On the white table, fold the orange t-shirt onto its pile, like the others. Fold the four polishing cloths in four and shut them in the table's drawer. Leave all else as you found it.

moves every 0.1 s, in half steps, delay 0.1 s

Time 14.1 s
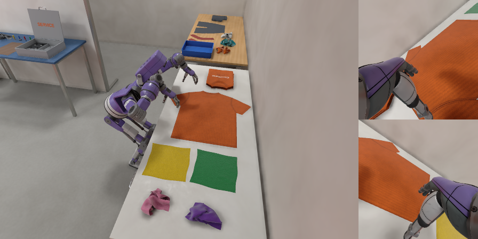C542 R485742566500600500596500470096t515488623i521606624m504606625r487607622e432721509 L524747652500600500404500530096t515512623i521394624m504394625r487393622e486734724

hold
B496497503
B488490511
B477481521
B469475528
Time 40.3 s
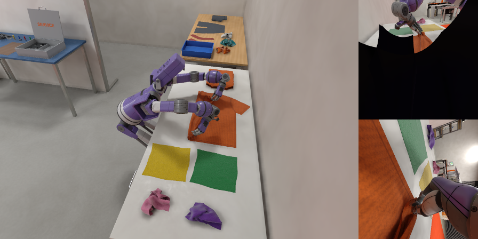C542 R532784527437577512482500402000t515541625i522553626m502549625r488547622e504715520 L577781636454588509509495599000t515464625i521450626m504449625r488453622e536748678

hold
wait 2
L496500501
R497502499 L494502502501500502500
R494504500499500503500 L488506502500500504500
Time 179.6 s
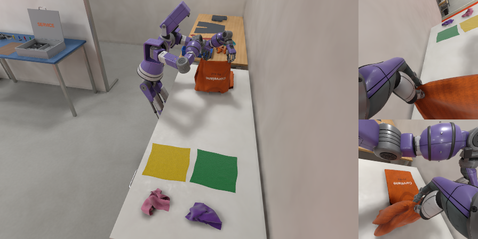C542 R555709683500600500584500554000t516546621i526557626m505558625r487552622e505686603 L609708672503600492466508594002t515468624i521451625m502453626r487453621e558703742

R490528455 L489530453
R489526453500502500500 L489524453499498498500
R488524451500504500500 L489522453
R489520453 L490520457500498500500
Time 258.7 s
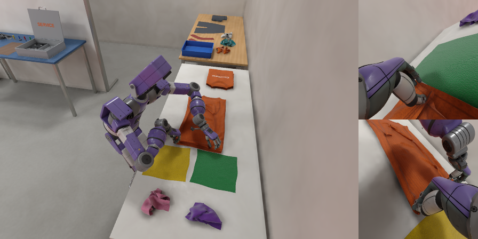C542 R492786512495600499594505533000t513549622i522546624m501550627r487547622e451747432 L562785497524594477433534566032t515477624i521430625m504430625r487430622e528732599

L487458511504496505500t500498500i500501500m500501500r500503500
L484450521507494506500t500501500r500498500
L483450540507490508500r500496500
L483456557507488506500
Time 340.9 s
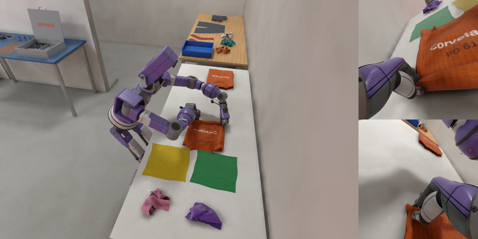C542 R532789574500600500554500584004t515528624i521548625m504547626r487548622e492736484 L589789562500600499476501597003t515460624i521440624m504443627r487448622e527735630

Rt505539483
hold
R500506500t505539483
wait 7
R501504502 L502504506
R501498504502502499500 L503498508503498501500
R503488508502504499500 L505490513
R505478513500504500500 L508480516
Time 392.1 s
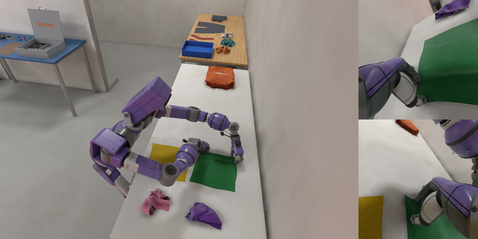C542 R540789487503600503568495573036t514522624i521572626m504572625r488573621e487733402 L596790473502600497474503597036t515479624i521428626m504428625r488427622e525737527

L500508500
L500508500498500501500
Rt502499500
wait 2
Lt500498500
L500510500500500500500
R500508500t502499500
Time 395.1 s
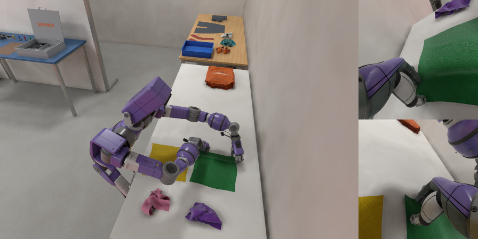C542 R540790487502600501568498574036t515521625i521572626m504572625r488573621e488732403 L596790473501600499473501596035t515478624i521428625m504428625r488427622e525736527

Rt502498500 Lt501499501
hold
Li500499500
L500510500
Rt502499500 Lt501500500i499500500
hold
R499510498498502501500 L500510500501502502500
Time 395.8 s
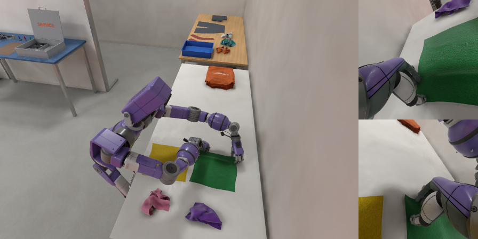C542 R540790487501600501568499574036t515521624i521572626m504572625r488573621e488732403 L596790473501600499473501596036t515478625i521427625m504428625r488427622e525736527

L500510500503502501500
R500508500499500503500 L500508500
Li500501500
R500510500
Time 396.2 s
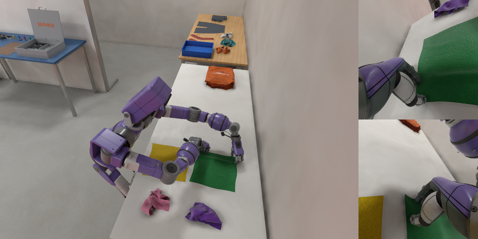C542 R540790487501600500568500574036t516521624i521572626m504572625r488573621e488732404 L596790473500600500474500597036t515478625i521427625m504428625r488427622e526736526

Rm500501500 L500510500t500500499
hold
Ri499500500
Rt501500500 Li501500501
hold
Rm501501500 Lt500498500i500501500m500501500r500505500
L499510503t500493499i500503499m500502499r500506500
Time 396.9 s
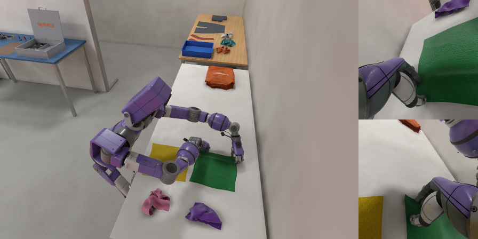C542 R540790487501600500568500574037t515521624i520572625m504572625r488573621e488732404 L596790473501600500474501597035t515478624i521429625m504428625r488428622e526736526

L499510503500500500500t500492499i500504499m500503499
Ri501501500m500501501 Lt500495500i500503500m500502500
R499508498 Lt500499500i500501500r500501500
Rt501501501 Lt500501501r500502500
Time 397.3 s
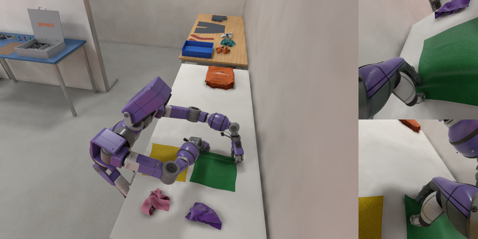C542 R540790487501600500568500574037t515521624i521573625m505573625r488573621e488732404 L596790473501600499474501597027t515472623i521431625m504430625r488433622e525736526

L501510502i500501500m500501500
Lt500502500r500502500
Rt501500500m499500500 Lt500502500
R502510499 Lr500501500
Lt500502501
Ri500499500 Li500500501
Rt500503500i500497500m500497500r500498500 Lt500501500i500501500
Rt500505500i500495500m500495500r500495500 Lt500496500i500503500m500502500
Ri500495500 Lt500493499i500505499m500503500r500501500
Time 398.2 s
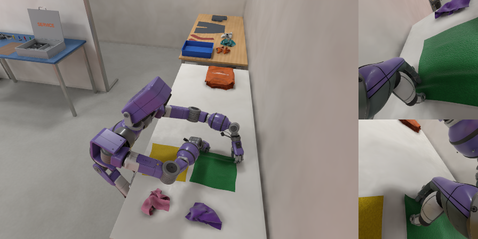C542 R540790487500600500568500574035t515521625i521571625m504572625r488572621e488732404 L596790473501600499474501597027t515473624i521432625m504431625r488436622e525736526

Rt500506500i500495500m500495500r500495500
Rt500506500i500495500m500495500r500495500 Lt500493498i500505499m500503499r500502500
Rt500506500i500495500 Li500504500m500503500r500502500
Rt500504499i500498500m500499500r500495500 L501510502t500496499i500503500
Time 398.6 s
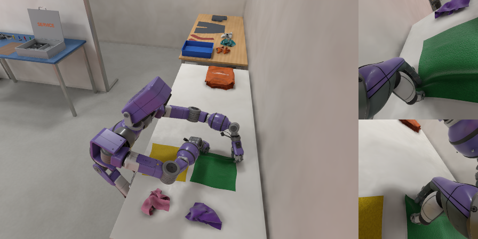C542 R540790487500600500568500573026t515525625i521566626m504566625r488566621e488732404 L596790473501600499474501597016t516467623i521436624m504435624r488437622e525736526

Rt500508498i500496499m500498499r500494500
R500508500t501513497i499494498m500497499 Lt500498500i500502500m500502500r500502500
L500512504t500498500i500503500
R499508498 L500512504503500501500t500498500r500502500
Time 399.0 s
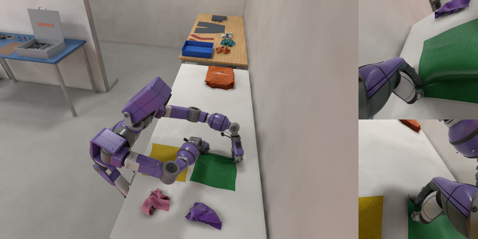C542 R540790487500600500568500574013t515534623i521561624m504563624r488560621e488732404 L596790473501600499474502597011t516464622i521439624m504437625r488439622e525736526

Ri500498500m500499500r500499500 Lt500498500i500503500m500502500r500502500
R502508499r500498500 L499510503
R502510499t500498501 Li500501500r500502500
Rt499497501i500501501r500498500 Lt499501501r500502500
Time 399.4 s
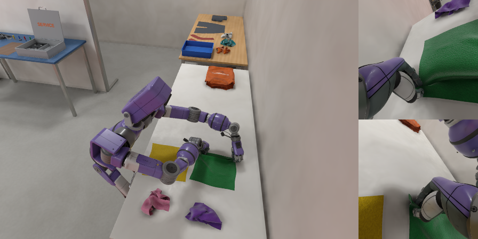C542 R540790487501600500568499574006t516538622i520558624m504560624r488558621e488732404 L596790473501600499474501597006t516462622i521442624m504439625r488441622e525736526

Rt499496501m500501501 Lt499503501i500499501
L500512504t499504501i500498501
Rt500496501 Lr500501500
Rt500496501i501502501 Lt500503501
Lt500503501
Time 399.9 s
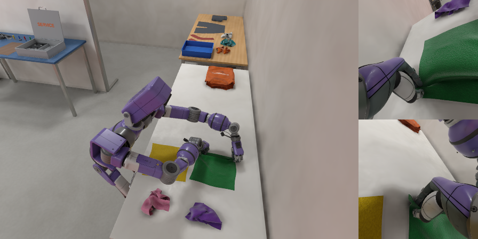C542 R540790487501600500568499574009t516536623i521558624m504560624r488556621e488732404 L596790473501600499474501597009t515464623i521441624m504439625r488444622e525736526

Ri500503501
Rt500496501i500503501 Li500498501
Rt500499501i500501501m500500501 Lt500501500i500499500
R499510498500500500500t501510497i500495498m500497499 L500512504500500500500t501490497i500505499m500503499
Rt502522492i500489496m501494498r500499500 L500510504496500500500t503478491i500512495m501507497
R499510498502500499500t504530485i499483492m501491496 L500510504496500500500t504471486i499517493m501509496
L501510502496500500500m500508497r500501500
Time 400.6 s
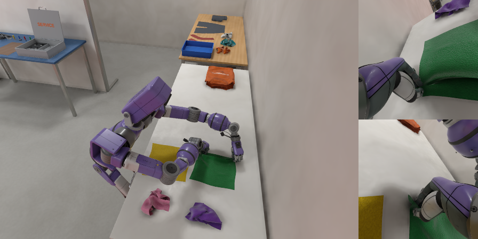C542 R540790487501600501568498574001t516541622i521556624m504557623r488556621e488733403 L596790473501600497474504596000t516458621i521443624m504443623r488444622e525737527

R499510498501500497500t503526486m500493497r500499500 L501510502t504475487
Ri500483493r500499500 Li500517493
Rt504526487m500493498r500498500 L501510502500500500500t504475487m501505498r500502500
Ri501482493m500492498 Lt504474487i501518493m501506498
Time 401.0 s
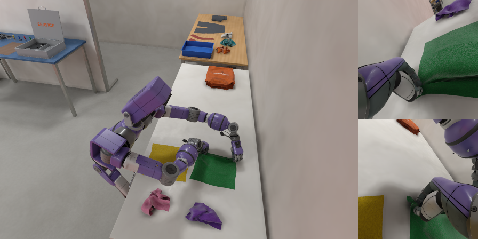C542 R540790487503600502568496574000t515542622i519556624m504556623r488555621e487733403 L596790473502600495474506596000t515457621i519442624m504446623r488445622e524737528

Rt504527486r500498500
Rt504528486i500481492m500492497 Li499519493r500501500
Rm501491496r500498500 L500510500t504476487m500508497r500502500
Rt503529485 Li497517493
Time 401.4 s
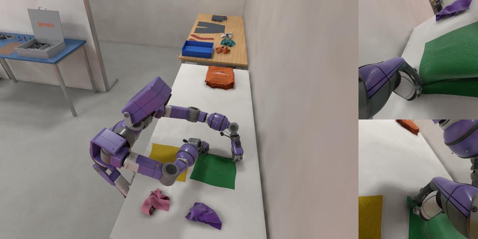C542 R541790487504600502568496574000t517541622i524555624m504556624r488553621e487733402 L595790473501600494474506596000t513454621i521445624m504445624r488446622e524738528

R497512499 Li500519492
Rm500490496 Lt507475487m501509496r500501500
Lr500501500
hold
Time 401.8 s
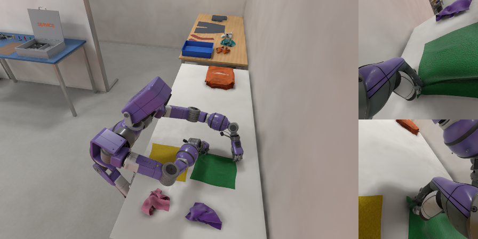C542 R541790487504600502568496573000t518541622i525555624m504556624r488552621e487733402 L595790473501600494474506596000t512454621i521446624m504445624r488448622e524738528

Ri495482492r500499500 Lr500501500
Li499519492
R497508499t502530485 L503508501
R497506497 L502504499504500499500t507475486
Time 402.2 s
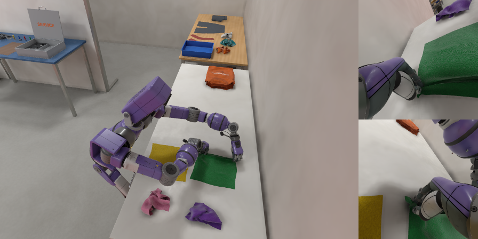C542 R541790487504600502568496574000t518541623i526554625m504556624r488551622e487733402 L596790473501600494474506596000t513454621i524447625m504445625r488449622e524737528

R498500494501500504500t502531484m500490496 L499498498506500500500t506474486m501511495r500501500
R497492492i493482492r500499500 L499490496506500500500
R497486492 L500484494504500500500
R498484494501500502500m501489495 L500482494506500500500r500501500
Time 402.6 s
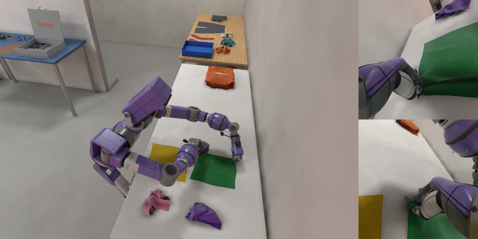C542 R540788485502600503568496573000t518541623i527554625m503556625r488551622e487732401 L595788472501600498474502596000t514454621i525448625m505445625r488450622e525736528

R499484496t502532483i492482491r500499500 L499482492506500500500t505474486
R498484494503500501500 L499484492504500500500
R498482494503500501500m501489495r500499500 L499484492504500500500
R500484494 L498484494504500500500t505474485m500512494
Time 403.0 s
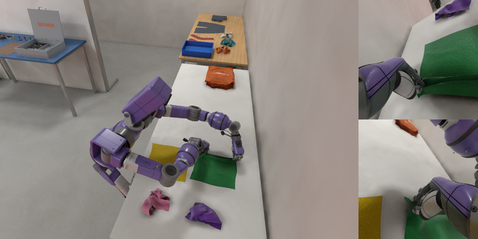C542 R540785484501600504568496573000t517541623i526554625m503555625r488550622e487730399 L595785471501600502474498596000t514453621i525447625m505444625r488451622e526734527

R499490496501500502500i493481491 L499488496504500500500
R499494498 L499494498i495518491
hold
Rt504532483i497479490m501489495r500499500 L500500500
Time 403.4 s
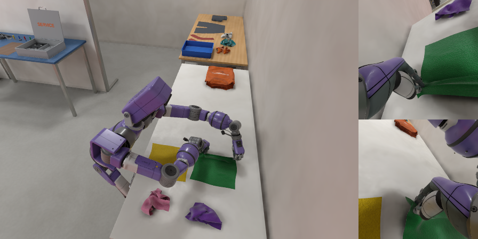C542 R540783484500600505568496573000t515541623i522555625m503555625r488549622e487729398 L595783470501600504474496596000t512453621i520446625m503445625r488451622e526733527

hold
hold
hold
R499496496503502501500i499478490 L499494496502500499500
R497488492 L497488491
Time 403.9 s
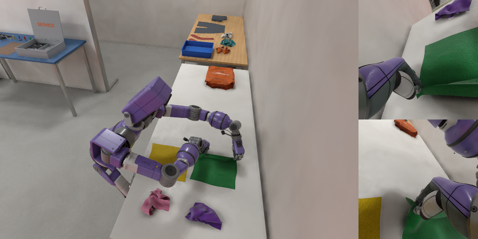C542 R540783484500600505568496573000t515541623i520555625m503555625r488549622e487729398 L595783470501600504474496596000t511453621i519446625m503445625r488451622e526733527

R495480487504502499500 L496480484504500499500
R496474482506502498500t505533483m502489495 L494476479506500500500
R494472477506502500500 L492472473506498500500
R492472471506504500500 L490472467508498499500
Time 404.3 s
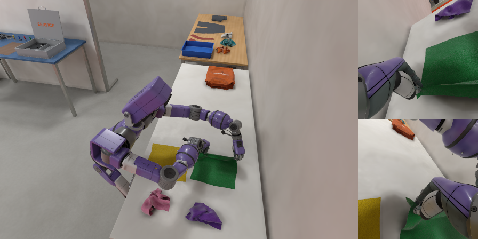C542 R539778480501600509569493572000t515541623i521555626m504555625r488549622e486728392 L593778466501600508473493596000t511453621i519446625m503445625r488451622e527731525

R493476469506504500500 L489476466508498497500
R491482465508504499500m500488494 L489480464508498497500
R491488463508504499500 L489488464508498499500
R489490459506504500500 L489490457506500500500
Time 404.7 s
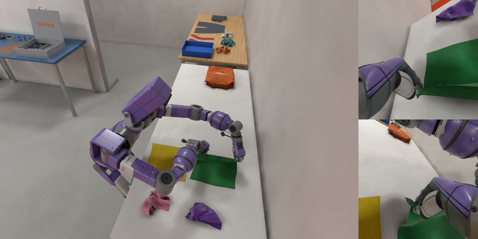C542 R537773473502599514571488569000t515541624i521555626m504555625r488549622e482727384 L591773459503599514471487595000t511453621i519446625m503445625r488451622e529729521

R489492457506504500500 L488492455506500498500i500520490
R488494455506504500500 L488492455508498497500
R488496455508504499500 L489494457508498499500e507486468
R490498455508504499500 L490498457506500500500i497519491
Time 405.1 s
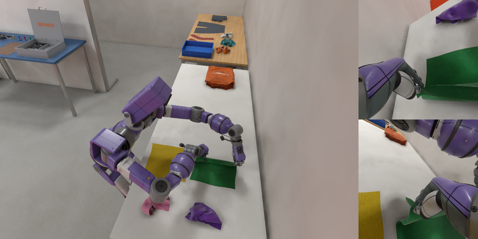C542 R535772464504598519573484566000t515541624i521555626m504555625r488549622e476728374 L589772450504598519471483594000t512453621i523447625m503445625r488451622e530727515

R490502457509504501500 L491502459508498497500
R490508461509504501500 L490508461508498497500
R491514463508502499500 L490512461508498497500r500501500
R490518461508502499500 L490518461508498497500
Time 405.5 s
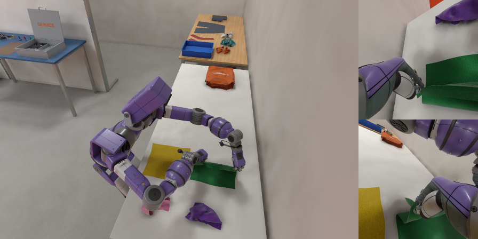C542 R532773455504597525575480563000t515541623i521555626m504555625r488549622e469731367 L587773441505597525469478593000t512453621i522447625m503445625r488451622e531726507

R490522461508504499500 L490524461509498497500
R491526465508504499500 L491526463509498497500
R493528469508502499500 L492526467508498497500
R494526472506502500500 L494526472506498498500t507474486
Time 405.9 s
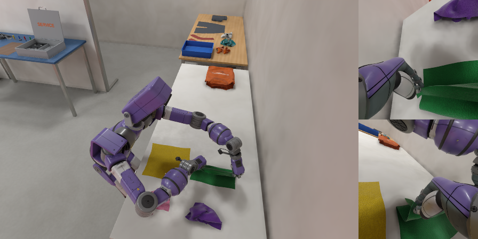C542 R531778448506595531576476560000t515541623i521555626m504555626r488549622e461734361 L585778434506595531467473590000t512453621i522447625m503445625r488452622e530727499

R494522479504502500500 L495522481504498499500
R496516484504502500500 L495514487504500499500
L498508494
hold
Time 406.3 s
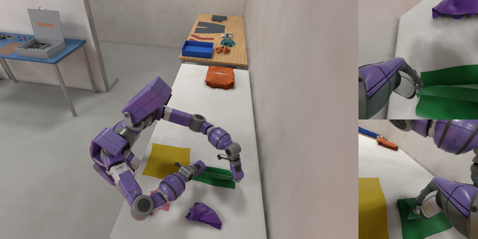C542 R530782445506594534577474558000t515541623i521555626m504555626r488549622e458736359 L584782431507594534467470590000t512452621i522447625m503444626r488452622e529728495

hold
hold
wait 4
R500498504 L501496504
R502494510498500501500 L503494508499500503500
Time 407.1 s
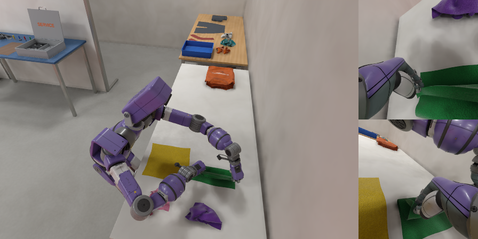C542 R530782445506594534577474558000t515541623i521555626m504555626r488549622e458736360 L584781431507594533467471590000t512452621i522447625m503444626r488452622e529728495

R504488518496498500500 L504488516496500501500
R506482523494498500500 L506486521494500502500
R507480530494498500500 L508484527494500502500
R508480533494496500500 L506484528492500503500
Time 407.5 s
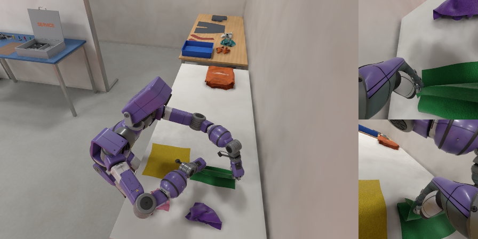C542 R531778450505595530576476560000t515541623i521555626m504555626r488549622e463735362 L585779435506595530467473591000t512452621i522447625m503444626r488452622e530728500

R509484535491496499500 L507486531492500503500
R509486537492498501500 L508486533492502503500
R507490538492498501500 L508488533492502503500e502494535
R507492538492498501500 L507490531494502502500
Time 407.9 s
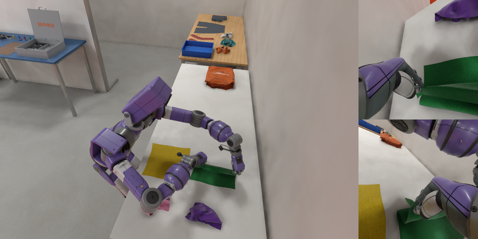C542 R533775457504597525575481563000t515541623i521555626m504555625r488549622e470733368 L586776441504597525469478592000t512452621i522447625m503444626r488452622e530728507

R507494538494498500500 L508490533494500502500
R509494537494498500500 L508492533492500501500
R509496535494500500500 L507494531492502501500
R507496531494500500500 L507494530494502502500
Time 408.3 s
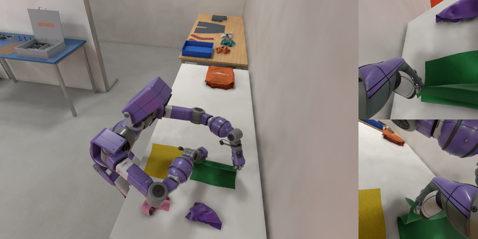C542 R535774465504598520574484565000t515541623i521555626m504555625r488549622e476731375 L588774448503598519469483594000t512452621i522447625m503444626r488452622e530728514

R505498524496498500500 L506496521496500501500
R504500516496498501500 L503498514496500501500
R503500508498500501500 L503500508t507474485
L501500504
